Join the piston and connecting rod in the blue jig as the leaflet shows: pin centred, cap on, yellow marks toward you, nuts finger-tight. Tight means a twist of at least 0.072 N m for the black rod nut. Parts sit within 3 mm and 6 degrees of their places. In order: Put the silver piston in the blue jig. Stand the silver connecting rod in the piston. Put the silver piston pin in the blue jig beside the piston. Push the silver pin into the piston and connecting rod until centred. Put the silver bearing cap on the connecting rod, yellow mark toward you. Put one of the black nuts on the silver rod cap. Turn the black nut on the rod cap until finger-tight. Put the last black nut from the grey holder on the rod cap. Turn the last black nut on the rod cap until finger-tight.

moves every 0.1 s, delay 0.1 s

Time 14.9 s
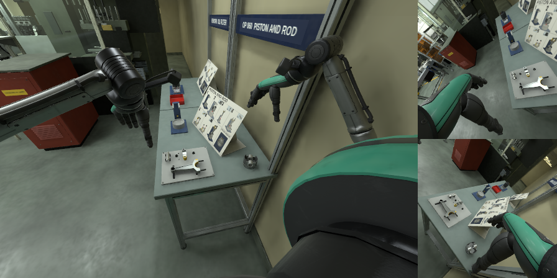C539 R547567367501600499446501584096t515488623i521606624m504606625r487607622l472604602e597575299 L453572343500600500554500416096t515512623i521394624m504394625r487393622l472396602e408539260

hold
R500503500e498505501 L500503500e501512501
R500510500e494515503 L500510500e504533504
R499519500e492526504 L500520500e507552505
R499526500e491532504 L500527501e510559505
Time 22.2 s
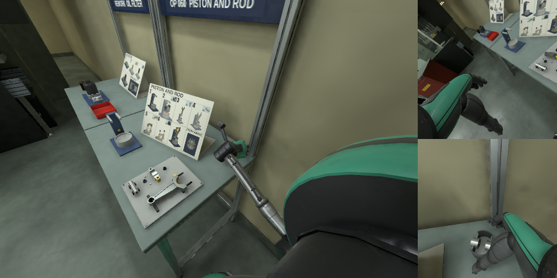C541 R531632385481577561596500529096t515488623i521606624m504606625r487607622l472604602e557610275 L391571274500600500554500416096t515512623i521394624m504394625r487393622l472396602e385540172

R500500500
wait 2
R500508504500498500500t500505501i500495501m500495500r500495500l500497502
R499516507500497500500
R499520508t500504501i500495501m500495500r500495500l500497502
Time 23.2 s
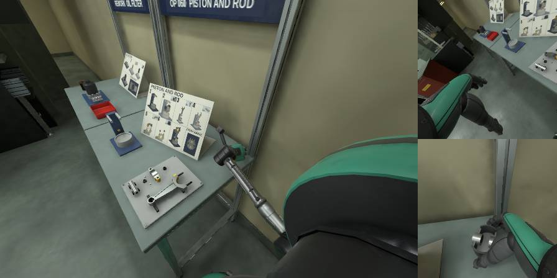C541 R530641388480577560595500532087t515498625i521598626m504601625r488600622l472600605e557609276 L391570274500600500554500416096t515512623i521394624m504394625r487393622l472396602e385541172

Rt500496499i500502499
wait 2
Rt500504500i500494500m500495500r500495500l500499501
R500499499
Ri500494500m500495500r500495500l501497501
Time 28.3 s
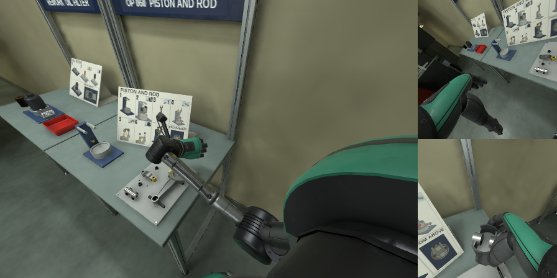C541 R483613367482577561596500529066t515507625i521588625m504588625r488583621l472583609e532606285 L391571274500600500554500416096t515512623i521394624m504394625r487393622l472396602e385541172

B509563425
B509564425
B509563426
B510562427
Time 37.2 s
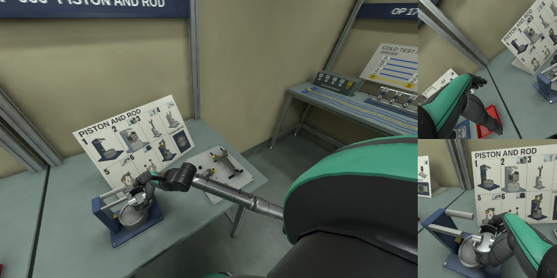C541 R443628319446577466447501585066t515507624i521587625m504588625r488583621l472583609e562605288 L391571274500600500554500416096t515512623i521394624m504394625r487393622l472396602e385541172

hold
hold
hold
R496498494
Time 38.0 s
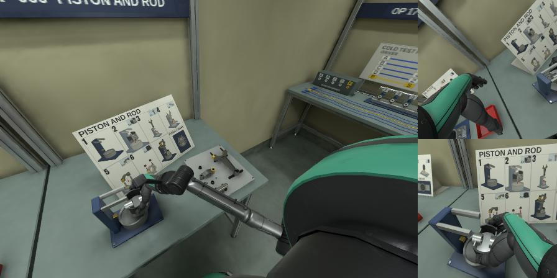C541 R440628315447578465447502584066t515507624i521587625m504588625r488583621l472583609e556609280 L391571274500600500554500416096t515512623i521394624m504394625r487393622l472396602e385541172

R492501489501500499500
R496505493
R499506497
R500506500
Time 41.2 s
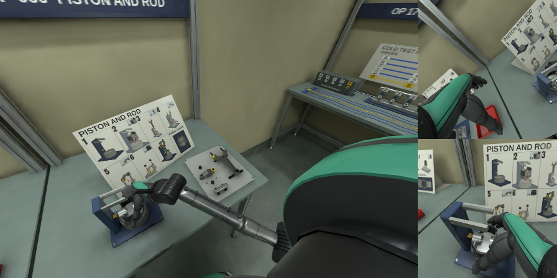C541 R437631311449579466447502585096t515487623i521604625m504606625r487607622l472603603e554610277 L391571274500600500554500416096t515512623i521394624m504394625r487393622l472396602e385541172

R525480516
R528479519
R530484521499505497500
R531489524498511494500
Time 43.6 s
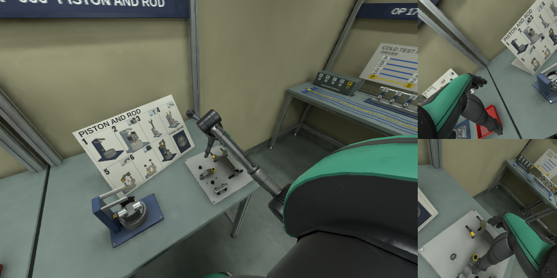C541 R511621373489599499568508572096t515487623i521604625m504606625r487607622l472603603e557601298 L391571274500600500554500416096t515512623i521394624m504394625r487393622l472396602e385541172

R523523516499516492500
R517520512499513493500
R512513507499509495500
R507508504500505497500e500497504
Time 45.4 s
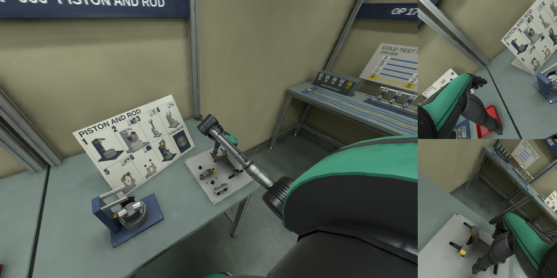C541 R521631380501600498584500554072t515487623i515605624m506544578r490540567l478539563e554598302 L391571274500600500554500416096t515512623i521394624m504394625r487393622l472396602e385541172

R494509509501501500500t500509503i500491503m500500498r500500498l501500497
R491514513t500501500i500499500r500500499l501500499
R490516513501501501500t500501500i500501500
R493517509t500499500i500502500
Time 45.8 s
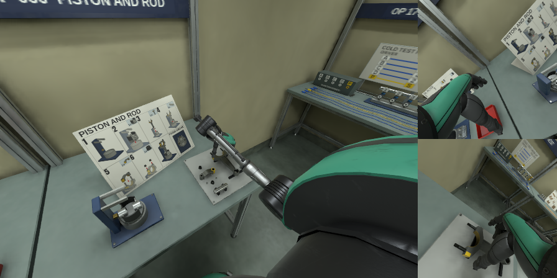C541 R519634383501600499584499554063t515494625i515599626m506543574r490540566l479539559e551598303 L391571274500600500554500416096t515512623i521394624m504394625r487393622l472396602e385541172

R497516505m500500501
R499514501
R500510500
R500506500
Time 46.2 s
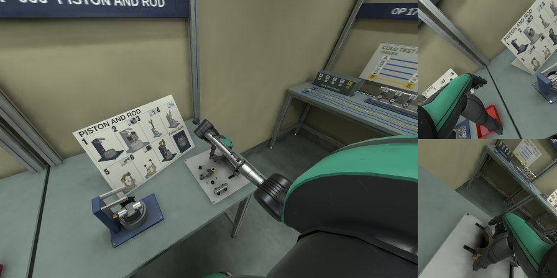C541 R518641385501600499585500553065t515492624i515601625m506543574r490540566l479539560e548598304 L391571274500600500554500416096t515512623i521394624m504394625r487393622l472396602e385541172

hold
hold
hold
R500500499t500504500i500494500
hold
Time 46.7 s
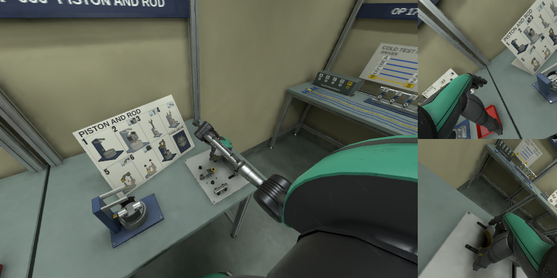C541 R518642385500600499585500553065t515493624i515601625m506543575r490540566l479539560e548598303 L391571274500600500554500416096t515512623i521394624m504394625r487393622l472396602e385541172

R500501500t500504500i500495500
Rt500503500i500495500
Rt500504500i500495500
Ri500495500
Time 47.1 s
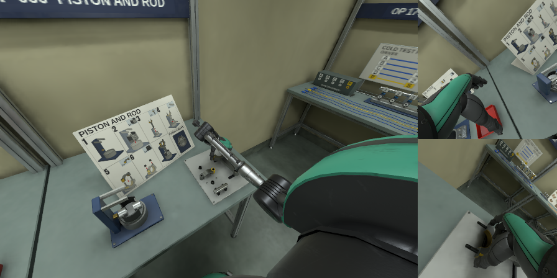C541 R518643385501600499585500553056t515498625i515593625m506543575r490540566l479539560e547598303 L391571274500600500554500416096t515512623i521394624m504394625r487393622l472396602e385541172

Rt500506501i500493501m500500499
Rt501522501i501478500m500500497r500501498l500500498
Rt501536499i502464497r500500497
Rt502539497i503461495m500500497l501500497
Rt502539496i503460494m500500497r500500497
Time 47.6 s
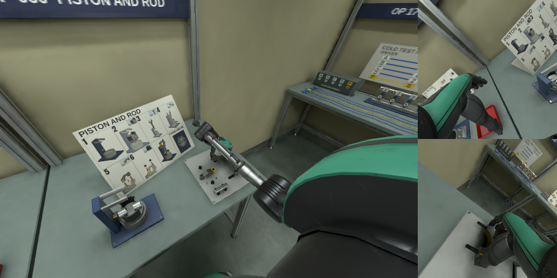C541 R518643385501600500585500553052t515500625i515591626m506543572r490540564l479539558e547598303 L391571274500600500554500416096t515512623i521394624m504394625r487393622l472396602e385541172

R500498499500499501500m500500497r500500497l501501497
R498493496501496506500m500500497
R497487493503492512500m501500497r500500497l500500498
R496482491504489516500m501500497l500500498
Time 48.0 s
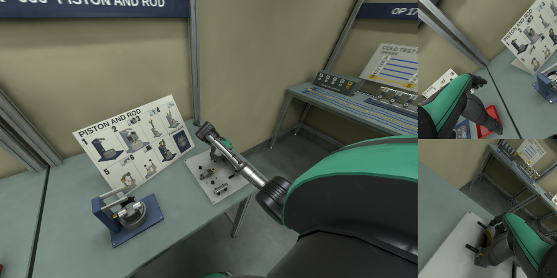C541 R517641384495600500583504556052t515501625i515591626m506544568r490540561l479540555e549599302 L391571274500600500554499416096t515512623i521394624m504394625r487393622l472396602e385541171

R496482491504488517500
R497482491503488516500m500500497r500501498l500501498
R499483491503488516500
R500484491504488516500
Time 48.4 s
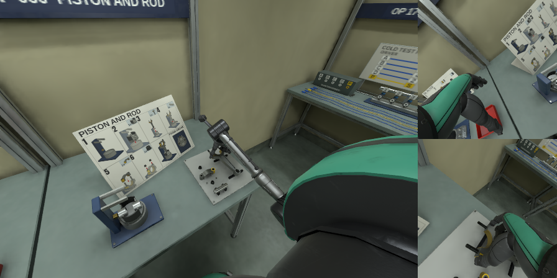C541 R514635381473596502570518569052t515501625i515591625m507544565r490541558l479540553e558602295 L391571274500600500554500416096t515512623i521394624m504394625r487393622l472396602e385541172

R501485491504488516500m500501499r500501499l500501499
R501485490503488517500e522502481
R502485490503488517500
R503485489503488516500m500501499r499501499
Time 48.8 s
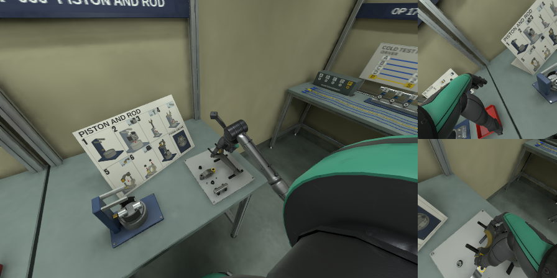C541 R514629377451587501552528581052t515501625i515591625m507544563r490542557l478542551e567603287 L391571274500600500554500416096t515512623i521394624m504394625r487393622l472396602e385541172

R503485489504488516500
R503486489503488516500
R504487489503488517500
R504486489503488517500
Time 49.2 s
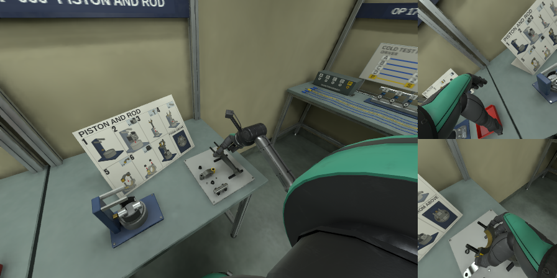C541 R514623372434575495530533589052t514501625i514591625m507545562r490542556l478542551e573604279 L391571274500600500554500416096t515512623i521394624m504394625r487393622l472396602e385541172

R504486488503489517500
R503485487503489516500
R502483486504488516500
R499478484504488516500
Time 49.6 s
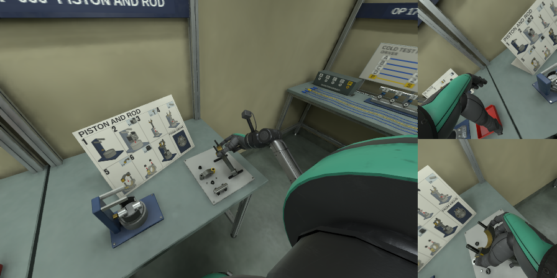C541 R515617367420558486508534594052t514501625i515591625m507545562r490542556l478542551e576604273 L391571274500600500554500416096t515512623i521394624m504394625r487393622l472396602e385541172

R496474482503488517500
R492472480503488517500
R488473479503488516500
R478476476503489514500
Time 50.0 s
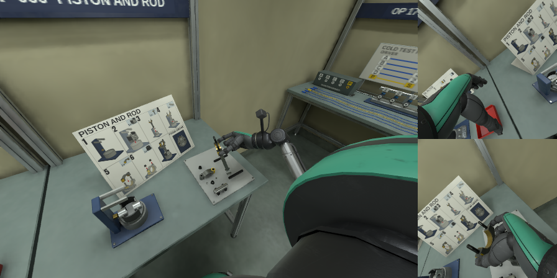C541 R512606359412540475485528595052t513501625i515591625m507545562r490542556l478542551e576605269 L391571274500600500554500416096t515512623i521394624m504394625r487393622l472396602e385541172

R466480473502490512500
R456485471502492511500
R452490472502493510500
R450492472502493509500
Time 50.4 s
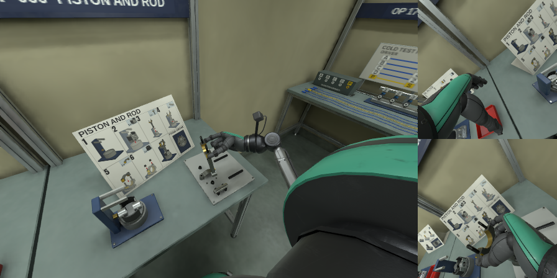C541 R498598348410526465469520593052t513501625i514591625m507545562r490542556l478542551e571607265 L391571274500600500554500416096t515512623i521394624m504394625r487393622l472396602e385541172

R449492473501494509500e492503494
R449492472501494509500e496502497
R450494472502494509500e499500501
R450493472502494509500t506538496r500501499e491502501
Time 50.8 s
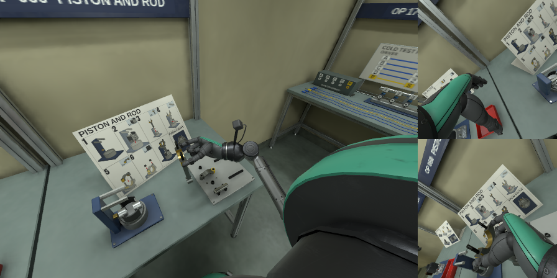C541 R477595337411515457459514590052t513501625i514591625m507545562r490542556l478542551e566609263 L391571274500600500554500416096t515512623i521394624m504394625r487393622l472396602e385540172

R451493473502494509500e491502505
R454494474501494508500e490502506
R458496475501495507500e494501508
R465498477501496506500e496500508
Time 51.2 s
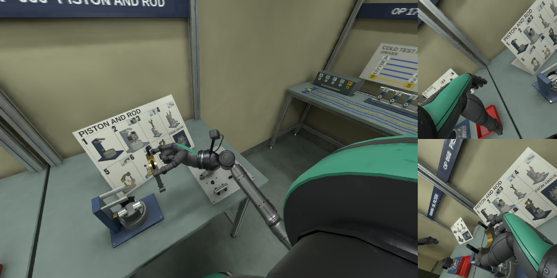C541 R458593326414506450450506586052t515501625i514591625m507545562r490543556l478542551e563610264 L391571274500600500554500416096t515512623i521394624m504394625r487393622l472396602e385541172

R472501479501497505500
R479501484501498503500
R484500488501498502500e496501502
R489500492501499502500e500500504
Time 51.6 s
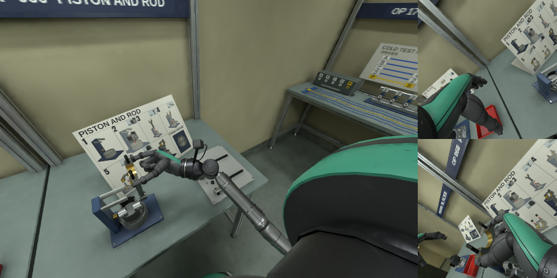C541 R447592318416502446446502584052t515501625i514591625m507545562r490543556l478542551e560611265 L391571274500600500554500416096t515512623i521394624m504394625r487393622l472396602e385541172

R494501495500499501500t503538496
R497500497
R499499498
hold
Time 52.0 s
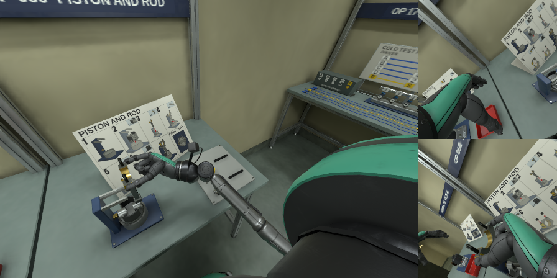C541 R445593316416501445445501584052t514501625i514591625m507545562r490543556l478542551e560611267 L391571274500600500554500416096t515512623i521394624m504394625r487393622l472396602e385541172

R500499499
hold
hold
R495498497500499499500
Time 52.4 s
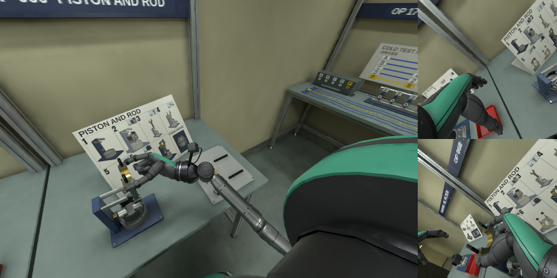C541 R445593316416501445445501584052t514501625i514591625m507545562r490543556l478542551e560611267 L391571274500600500554500416096t515512623i521394624m504394625r487393622l472396602e385541172

R490497494500497499500
R487497492
R487499492
R487500491500500499500
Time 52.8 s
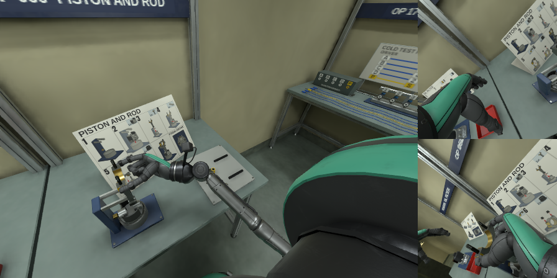C541 R441592314418501443443501582052t514501625i514591625m507545562r490543556l478542551e558611268 L391571274500600500554500416096t515512623i521394624m504394625r487393622l472396602e385541172

R489501492e498500504
R493501495e504498508
R498503499e506498508
Re504499504
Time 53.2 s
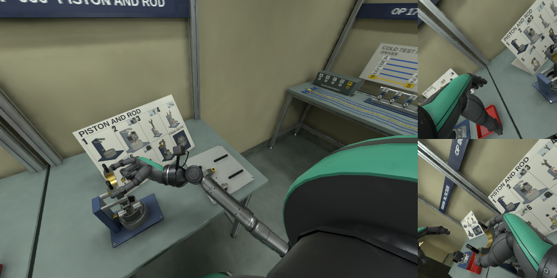C541 R437593311418502443443502582052t514501625i514591625m507545562r490543556l478542551e557611269 L391571274500600500554500416096t515512623i521394624m504394625r487393622l472396602e385541172

R501501500
hold
hold
hold
hold
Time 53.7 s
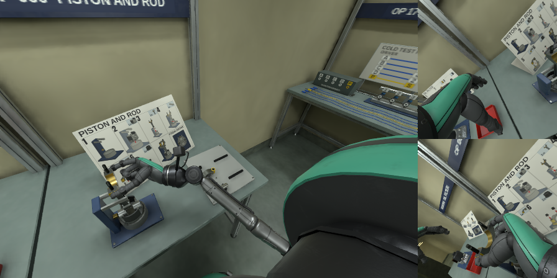C541 R437594311418502443443502582052t514501625i514591625m507545562r490543556l478542551e558610270 L391571274500600500554500416096t515512623i521394624m504394625r487393622l472396602e385541172

R501501500
R501503501
R500505501
R500504500
R500504499t502538496
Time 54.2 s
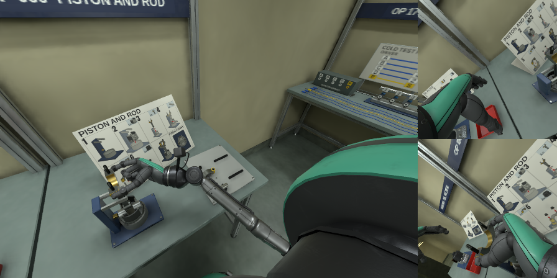C541 R437595311418502443443502582052t515501625i514591625m507545562r490543556l478542551e558610270 L391571274500600500554500416096t515512623i521394624m504394625r487393622l472396602e385541172

hold
R500503500
hold
R500503500
Rt499538496
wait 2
R500500500
R500497500
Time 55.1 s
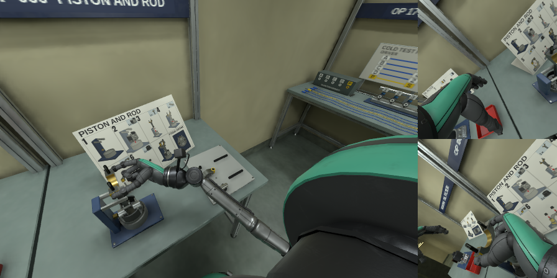C541 R437595311418502443443501582052t517501625i515591626m507545562r490543556l478542551e557610270 L391571274500600500554500416096t515512623i521394624m504394625r487393622l472396602e385541172

R500496500
R500495500
hold
hold
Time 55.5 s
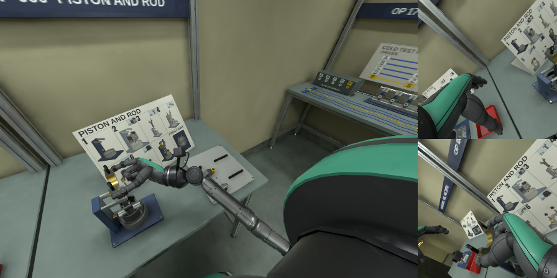C541 R437594311418502443443502582052t513501625i514591625m507545562r490543556l478542551e558610270 L391571274500600500554500416096t515512623i521394624m504394625r487393622l472396602e385541172

R500498500
hold
hold
Rt505538496
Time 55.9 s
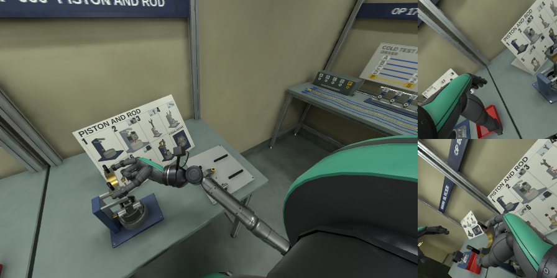C541 R437594311418502443443502582052t511501624i514591625m507545562r490543556l478542551e558610271 L391571274500600500554500416096t515512623i521394624m504394625r487393622l472396602e385541172

hold
hold
R500500500498501500500t506538497
R500502499496501500500
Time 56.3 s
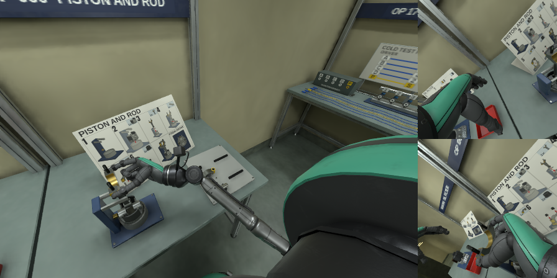C541 R437594311418502443443502582052t512501624i514591625m507545562r490543556l478542551e558610271 L391571274500600500554500416096t515512623i521394624m504394625r487393622l472396602e385541172

R500503499
R500504499
R500503500
R500503500
